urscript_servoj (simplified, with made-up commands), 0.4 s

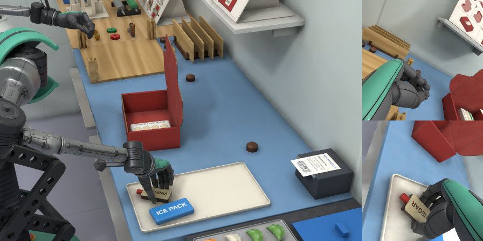R joints 90 133 -114 120 120 -35 -85, 246 -488 20, 15 -16 -98, 75 67 1, 37, tips 16 18 125, 21 71 126, 4 69 126, -12 68 122, -27 66 110. L joints -5 84 -1 114 164 -26 -16, 481 212 213, 1 -95 -31, -100 1 -7, 0, tips 15 -41 124, 21 -51 126, 4 -49 125, -13 -51 122, -28 -53 109. Torso joints 225. Base. Camera -424 -1422 975, 54 66 -53, 77 -64 -1
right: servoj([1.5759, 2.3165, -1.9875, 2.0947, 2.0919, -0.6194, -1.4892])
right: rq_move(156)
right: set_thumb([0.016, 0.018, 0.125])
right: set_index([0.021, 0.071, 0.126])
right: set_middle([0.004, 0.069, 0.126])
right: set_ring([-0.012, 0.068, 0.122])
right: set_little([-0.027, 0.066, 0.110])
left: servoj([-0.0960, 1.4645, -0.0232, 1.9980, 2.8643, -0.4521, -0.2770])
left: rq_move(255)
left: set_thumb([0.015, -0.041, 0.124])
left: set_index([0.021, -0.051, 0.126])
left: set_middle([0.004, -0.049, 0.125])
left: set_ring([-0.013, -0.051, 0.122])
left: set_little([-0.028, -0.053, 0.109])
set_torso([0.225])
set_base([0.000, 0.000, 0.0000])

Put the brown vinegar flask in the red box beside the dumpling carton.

right: servoj([1.5524, 2.3370, -1.9138, 2.1207, 2.0943, -0.6755, -1.4648])
right: rq_move(195)
right: set_thumb([0.016, 0.033, 0.122])
right: set_index([0.021, 0.064, 0.124])
right: set_middle([0.004, 0.064, 0.124])
right: set_ring([-0.012, 0.066, 0.122])
left: servoj([-0.1031, 1.4644, -0.0161, 1.9975, 2.8660, -0.4534, -0.2786])
left: set_thumb([0.016, -0.043, 0.123])
left: set_index([0.021, -0.049, 0.125])
left: set_middle([0.004, -0.049, 0.124])
left: set_little([-0.028, -0.054, 0.109])
set_base([0.000, 0.000, 0.0005])
